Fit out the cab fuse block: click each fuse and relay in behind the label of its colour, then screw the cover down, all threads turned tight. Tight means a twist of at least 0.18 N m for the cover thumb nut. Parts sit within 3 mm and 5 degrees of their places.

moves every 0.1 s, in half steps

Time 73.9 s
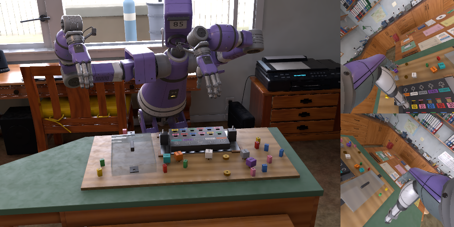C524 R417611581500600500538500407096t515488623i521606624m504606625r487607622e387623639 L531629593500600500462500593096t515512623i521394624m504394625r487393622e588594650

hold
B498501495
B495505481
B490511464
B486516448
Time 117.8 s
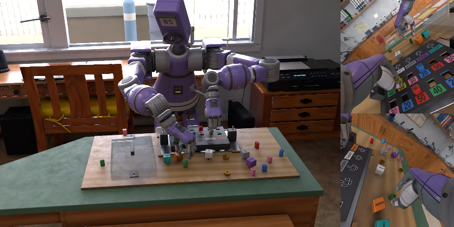C524 R509677551499600501592501461013t515527624i515567625m506543574r490540566e454636623 L539679602500600496491504600000t515463624i516442625m507455563r490457557e609628652

L502524502
hold
hold
L502514500
L502504500
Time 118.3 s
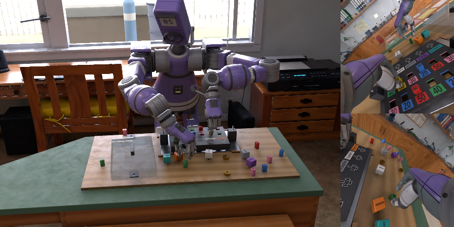C524 R509678551499600501592501461013t515527624i515567625m506543574r490540566e454636623 L539679602500600496491504600000t515463624i516442625m507455563r490457556e609628652

L502502500
hold
hold
R501510496500502500500 L500502500t502484494i503516494
R502520491500504500500t500502500i499498500 L500500500t500501500i500501500
R503526493t500504500i500496500 Li500499500
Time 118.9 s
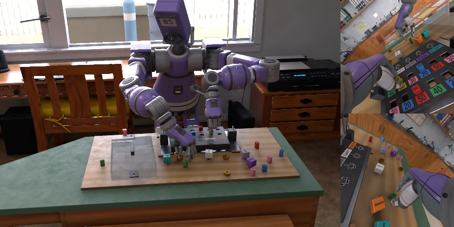C524 R509680550499600501591501459012t515528624i515566625m506543574r490540566e455637623 L539679602501600497491503600001t515464624i516441626m507455563r490457556e609628651

R502524500i500496500 L502498500i500501500
R500520502t500504500i500495500 L502484498i500500499e502486502
R500512500t500503500i500496500 L504464491500498500500t500501500i500499500e502478502
Rt500503500i500495500 L515446466500496500500t500508499i499493499m500500502r500501502e500468502
Rt500503500i501495500 L528442441502494500500t500511500i499491500m500501505r500501505
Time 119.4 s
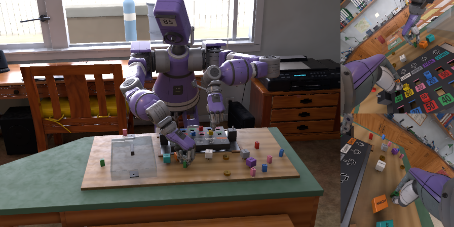C524 R509684550500600501591501459003t515533624i516559625m506543574r490540566e455639623 L541670596501600497489503599008t515469624i515437625m507456564r490458557e609624652

Rt500503500i501495500 L539456422502492500500t500508500m500501504r500501505
R500498500t500499500i500499500 L542474409500490500500m499501507r500501506
R501484504500502500500t500504499i500495498m500500499r500500499 L545490405500490500500r500501505
R500468510500506500500t501509497i501492496m500500497r500500497 L547500402500490500500m499500505r500501504e480500482
R504452528498516500500t502512496i502490496 L544508407500490500500m500500502
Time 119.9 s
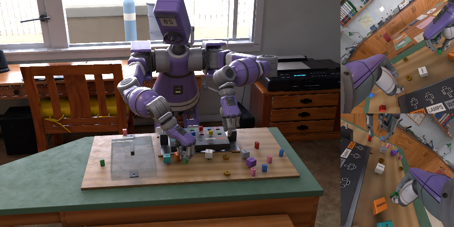C524 R510679552499600500590501455001t515534624i516557625m506543572r490540564e453638623 L553665572501600499480501598016t515475624i515431625m506457573r490460565e605622648

R508444549500526500500m500500497r500500497e420482511 L543512411500490500500m500499502r500500501
R510450565500532500500t501510497m500500497r500500497 L543520411500490500500r500500501
R511458573500536500500m500500497 L546524407500490500500
R512470575502536498500m500500497r500500497 L544528407500492500500
R512476575502538498500 L542530409498492498500
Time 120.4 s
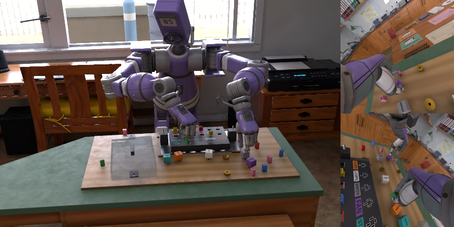C524 R512667570500600499571500430001t515535624i516557625m507544568r490540560e434633626 L565671547500600501472499596016t515475624i515431625m506456574r490460566e593625640

R513482573502538500500m500500497r500501497 L537532423498492498500
R514486575502536500500 L530530438498492498500
R514488575502536500500m500500497r500501498e496482501 L520524459
R512492575502538500500e507482496 L509518476500498498500
R511498573500538500500m500501498r500501499e515488495 L504512489e476500495
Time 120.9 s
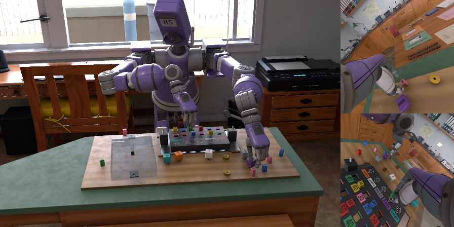C524 R515665590500600500542500409001t515535624i516557625m507544564r490541557e431629627 L571677535500600501468499595016t515475624i515431625m506456574r490460566e576629632

R513504573500538500500e527490492
R513510571502536500500 L502500498
R511520571502536500500m500501499r499501499
R510528559502530502500
R508534547502524502500
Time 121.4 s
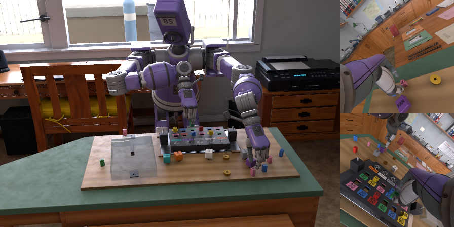C524 R518668607500600500514500401002t515535624i516557625m507545563r489543556e439630625 L571678535501600501468499595016t515475624i515431625m506456574r490460566e575629632

R507534531500516500500
R503526514
R501516504
R500508500502500502500
hold
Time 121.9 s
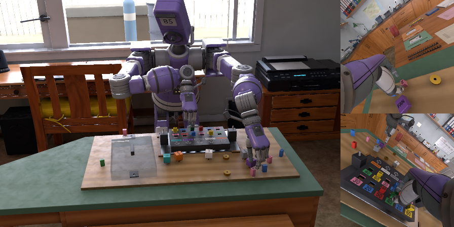C524 R519674611500600500507500400002t515535624i516557625m507546563r489543555e442633624 L571678535501600501468499595016t515475624i515431625m506456574r490460566e575629632

R500500500500500500500
hold
hold
hold
R500502500498508500500t502510497e505488497
R500504500498512498500e512482498
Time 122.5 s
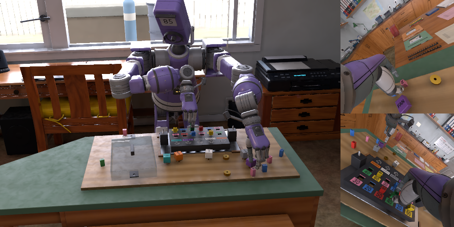C524 R519675611500600500505500400002t515535624i516557625m507546563r489543555e443632624 L571678535501600501468499595016t515475624i515431625m506456574r490460566e575629632

R500506500498508498500
R500508500e502488500
R500510500e500490500
R500508500
hold
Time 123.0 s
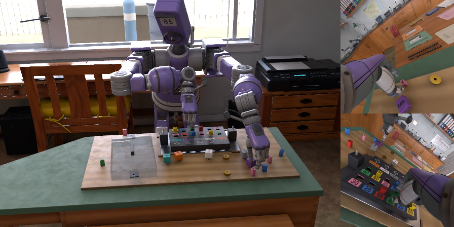C524 R519676611500600499501499400002t516535624i516557625m507546563r489543555e443630624 L571677534501600501468500595016t515475624i515431625m506456574r490460566e575629632

hold
R500504500
hold
Rt502513496i501488496r500500501
R498510500t503523491i503478491m500499501
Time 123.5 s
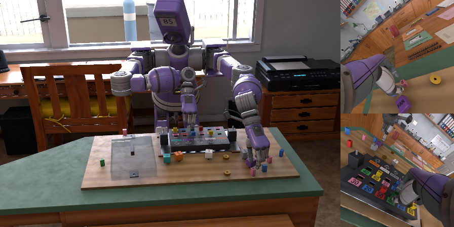C524 R519677611501600499501499400002t516535624i516557625m507546563r489543556e443630624 L571678535501600501468499595016t515475624i515431625m506456574r490460566e575629632

R498516500t504530486i505472486
R498522502i505471485
R498526502
R498528502t505528487m500500499
R498524502t504528487i506470484r500500499
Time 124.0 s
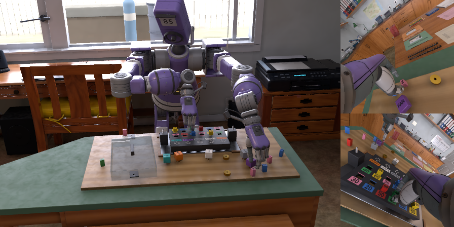C524 R519679611501600498501498400000t515536623i516556625m507545563r489543556e443632624 L571677535501600501468500595016t515475624i515431625m506456574r490460566e575629632

hold
hold
R498514502
R498504502
R498502502
hold
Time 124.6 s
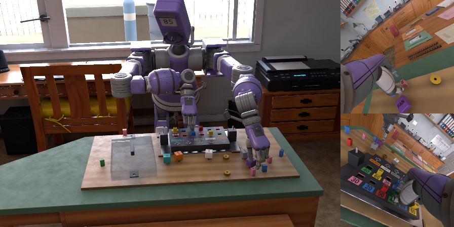C524 R519679611501600498501498400000t515536623i516557625m507545563r489543555e443632624 L571678534501600501468499595016t515475624i515431625m506456574r490460566e575629632

hold
R498502502t502515495i503484494 L496508499498500502500
Rt500499500i500499500 L493518497t500498500i500502500
Ri500501500 L495524497t500496500i500504500
R498500500i500499500 L498522498t500496500i500504500
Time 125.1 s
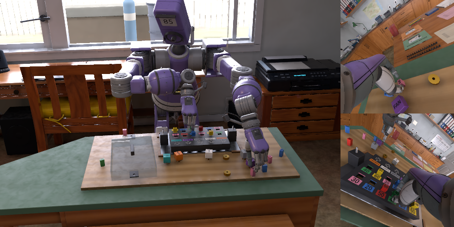C524 R519679611501600499501499400002t515535624i516559626m507545563r489543555e443632624 L570681534500600500468500595013t515473624i515434625m506456574r490460566e574631632

R492488502500496502500i500499500 L500518500t500496500i500505500
R484476501500490500500t500499500i500500499 L500512500t500496500i500505500
R468472505502480500500t500493500i499506499m500500502r500499502 L500506500i500505500
R450476506502470500500t500491501i499510499m500499505r500499505e425480524 Lt500497500i501505500
R444482506500466500500i499509500m500499504 Lt500496500i501505500
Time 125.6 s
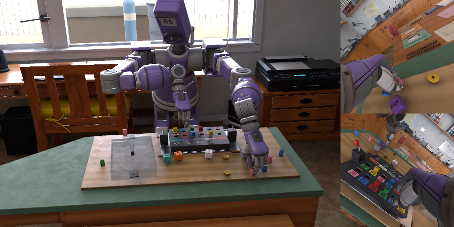C524 R510673612500600499519499402013t515528624i515567625m507544566r489542559e432628627 L570683534500600500468500595006t515468624i516440626m506456574r490460566e574632632

R442488506500464500500i499504500m500499507r501499505 L500498502t500499499i500502499
R442490506502464500500m500500504r501499505 L500484502500498500500t500495498i500506498m500500499r500500499
R442494508502464500500i500499500m499501504r500499505 L497464507500496500500t501490497i502510496m500500497r500500497
R442496506500464500500m499500502 L492440522500490500500t501489497i502510497
R442496506500464500500m500500502 L490424541500480500500t501489497m500500497r500500497
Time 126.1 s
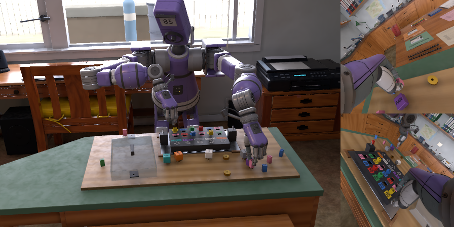C524 R494671614501600499551499414016t515526624i515569625m506543572r490541565e408629640 L569674537500600500462500593004t515467624i516441625m506456571r490460563e578628633

R442498508502464500500m500500502 L484432561500472500500i501510497m500500497r500500497
R442500508502464500500m500500502 L478450572500466500500m500500497e548462523
R440502507500462500500 L478466578500462500500m500500497r500500497
R442502506500464500500 L478480578502464500500
R444502506500464502500 L477490576502464502500m500500497r500499497
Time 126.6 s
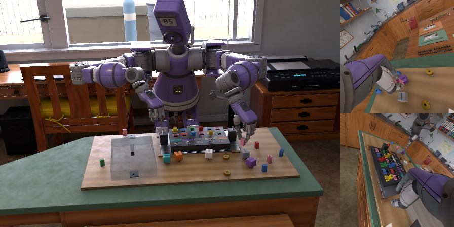C524 R479671616501600500577499436015t515526624i515569625m506543574r490541566e391629659 L563663557500600499435501576004t515467624i516441625m506456567r490460559e590620639

R444504506500462502500 L477494574502464502500
R442504506502462500500 L478500578502462502500e507490505
R440504507502464500500 L478502578502462500500m500500497r500499498e502490502
R442506506500464502500 L477506576504464499500
R442508508500462502500 L475512577504462501500
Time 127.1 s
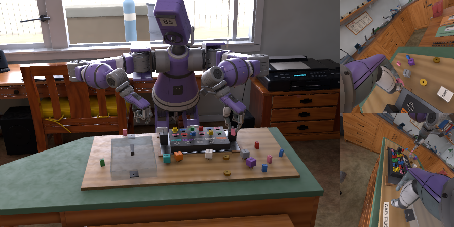C524 R463672618500600501594500466015t515526624i515568625m506543574r490541566e385630672 L557663578500600499413500549004t515467624i516441625m506456563r490458556e593619640

R442508506500462500500e497500515 L476512579502462502500e490456502
R442508506500462500500e494496520 L476516579502462500500e487438507
R442510508500464502500 L478516578502462500500e482452502
R446512507500466502500 L475520577504462501500e484470499
R454512506500470500500 L477522576502462502500e479470498
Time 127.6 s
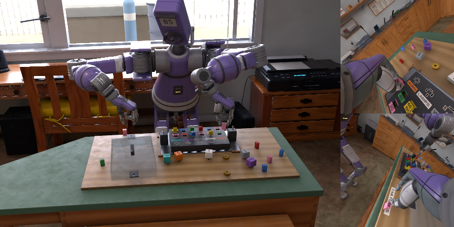C524 R448675620500600501600500499015t515526624i515568625m506543574r490541566e383630677 L551668599500600499401500516004t515467624i516441625m506456563r490458556e590609641

R464510504500476500500 L478524572502466500500e477468499
R476510503500484502500 L480524561502470500500e479474498
R488510502500490502500 L484522548502476502500e479478498
R494506501 L491518533502484502500e484482499
R496502501 L494514518502492502500e487490499
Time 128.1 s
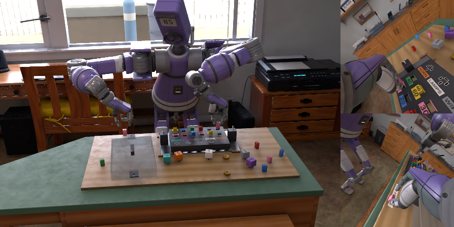C524 R443677620500600501600500510015t515526624i515568625m506543574r490541566e383630677 L547673612500600499400500495004t515467624i516441625m506456563r490458556e585602641

L496508509502496502500e490490500
L499504504502498500500e492488502
Le494490501
hold
hold
hold
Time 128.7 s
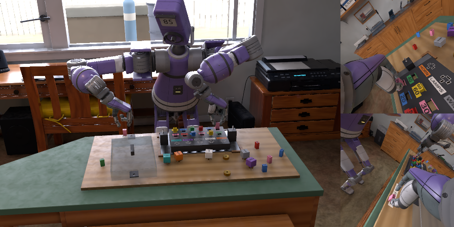C524 R443677620499600501600500510015t515526624i515568625m506543574r490541566e383630677 L547674613500600500400500493004t515467624i516441625m506456563r490458556e583599641

hold
L502502498500502498500
L502504498499502496500
L502506500
L502510500
L500510500
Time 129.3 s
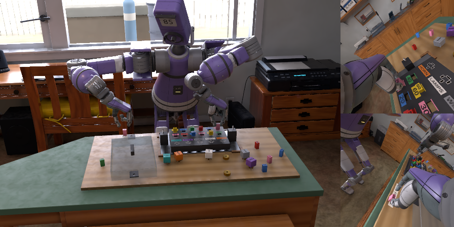C524 R443677620499600501600500510015t515526624i515568625m506543574r490541566e383630677 L548676613502600499400501494004t515467624i516441625m506456563r490458556e583600640

L500510500
hold
L500506500500502500500
L500504500
L500504500500500500500
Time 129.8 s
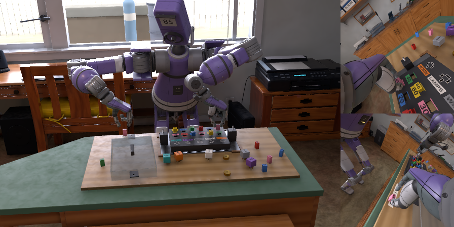C524 R443677620499600501600500510015t515526624i515568625m506543574r490541566e383630677 L547676613502600499400502495004t515467624i516441625m506456563r490458556e583601640

L500506500t502487496i502513495r500499500
L500512502t503477491i504523490m500500501r500499501
L498518502t505470487i506529485
L498522502t504470487m500499500
L500526500i504529485r500500499
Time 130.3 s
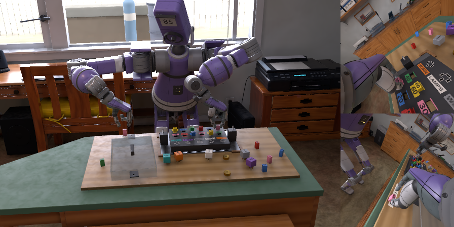C524 R443677620499600501600500510015t515526624i515568625m506543574r490541566e383630677 L547678613502600499400502495003t516466623i516442625m506455563r490457557e582602640

L500528502
L498524500t503471487
L498524500
R502502498 L500520500
L500510500
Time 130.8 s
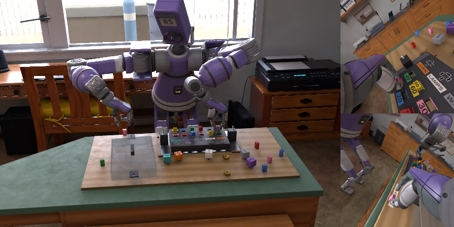C524 R443677621500600501600500510015t515526624i515568625m506543574r490541566e383630677 L547679613502600498400502494003t516466623i516442625m506455563r490457556e582602639

L500502500
L500500500
hold
L500502500
hold
R500502498500498500500 Lt502477491i504523490
R501510496500496500500 Lt500492498i501508498
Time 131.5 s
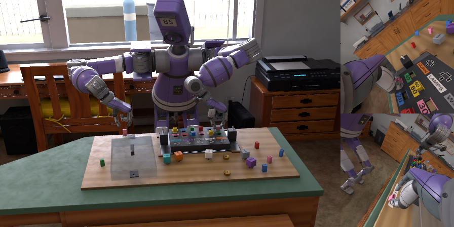C524 R443677620499600501599500510015t515526624i515568625m506543574r490541566e383630677 L547679613502600499400502495003t516466624i516442625m506455563r490457556e582602639

R503520493498494498500t500503500i500498500 L500500500t500501500i501500500
R501526494t500505500i500496500 Lt500501500i500499500
R500526498500498500500t500505500i500496500 L500498500t500499500i500501500
R500520500t500505500i500496500 L502484498500502500500t500499500i500501500
R500514500t500504500i500495500 L504466491500506500500t500502499i500498499
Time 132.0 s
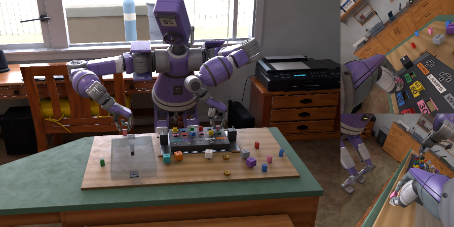C524 R443683619500600500599500513008t515531624i515565625m506543574r490541566e384631676 L547677613502600499400502495007t516469624i516440626m506455563r490457556e583602640

R500508500t500504500 L515452472500516500500t500505499i500494499m500502503r500501504
Rt500504500i500495500 L523448454500526500500t499505500i499494500m500501503r500501505
Rt500501500i500498500 L529458443500534500500t499503501m500501507r500501505e521478520
R502498500t501505498i501495498m500500499 L530474438500536500500m500500505r500501505
R509488496t501510497i502491497m500500497r500500497 L530484438500538500500r500501505
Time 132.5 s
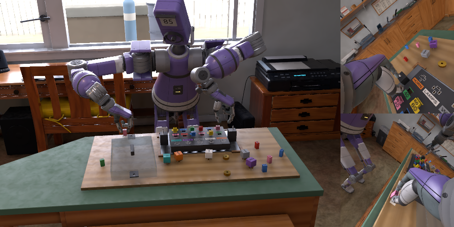C524 R443684619500600500599500513004t515533625i515561626m506543574r490541566e384631676 L553666601501600499402501520013t515473624i515434625m507456569r490459562e588597644

R523472491t501512496i502489496 L530492438500538500500m500500502r500501504
R548458484500502500500m500500497 L530496438498538500500m500500502
R570450475m500500497r500500497 L530500438498538500500m500500502
R586450470500504500500m500500497 L532504438500538500500m500500502e520510508
R591456468m500500497r500500497 L530508438500536500500m500500502e518512506
